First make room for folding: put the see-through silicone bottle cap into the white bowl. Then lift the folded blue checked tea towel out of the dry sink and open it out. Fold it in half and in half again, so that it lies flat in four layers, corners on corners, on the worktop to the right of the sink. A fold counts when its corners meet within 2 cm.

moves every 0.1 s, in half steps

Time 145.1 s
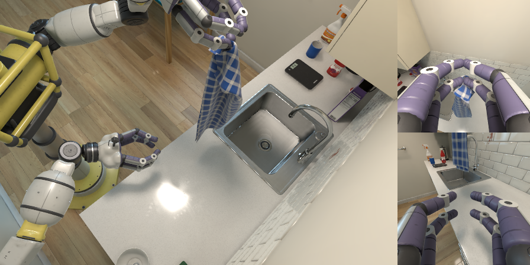C562 R470767367591533524525500403036t529469734i529531734m471531734r471469734e359741233 L532616385577538448444500417000t529508734i529490735m471487733r471511732e446681492

R507502495502494498500 L503500504500518500500
R507504495500494498500 L502500502500518500500
R507504493500494498500 L503502504500518500500
R507502495502494498500e484500489 L502500502498518500500
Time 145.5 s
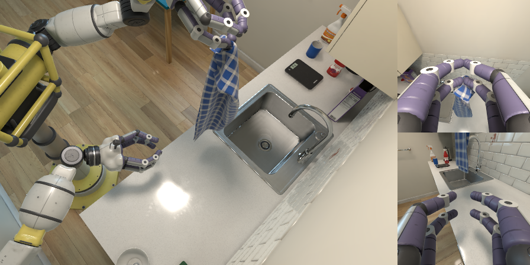C562 R471768366591532528530500404036t529469734i529531734m471531734r471469734e356742231 L532616385570538439434501425000t529508734i529490735m471487732r471511732e447684494

R507504495502494498500e483498487 L502498502498518500500
R507504495502494498500e483500487 L500498502500518500500
R505506495500494498500e483508487 L500502502500518500500
R507500495500494498500e486504490 L502498502500518500500
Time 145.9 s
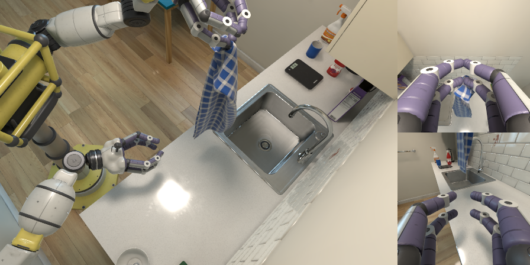C562 R473769365590530532533500406036t529469734i529531734m471531734r471469734e353742229 L532616385561538430425500434000t529508734i529490735m471487732r471511732e448685495

R507502495502494498500e484504489 L502500502500518500500
R507504495502494498500 L502500500498518500500
R507504493502494498500 L502500500498518498500
R507502495500494498500 L502502502500516500500
